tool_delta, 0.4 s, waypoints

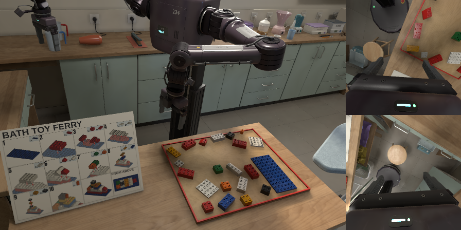R -511 417 1069, 0 100 0, -80 0 61, 110. L 41 596 828, -5 100 9, 65 10 -75, 110. Base. Camera 779, 5 57 82, 100 -8 0

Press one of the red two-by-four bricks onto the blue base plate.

R500500500500500500500 L587546545490498500500 B500500500
